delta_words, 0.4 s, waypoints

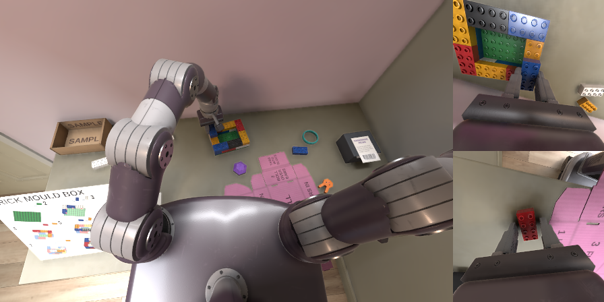R 446 822 138, -1 100 0, -89 -1 -46, 46. L -65 776 501, 0 100 0, -95 1 -30, 30. Base. Head 0 63. Camera 844, 0 89 45, 100 0 0

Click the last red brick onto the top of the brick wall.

R right 2 down 4 tipaway 0 close 40 L down 10 near 1 tipaway 0 close 10 B500500500
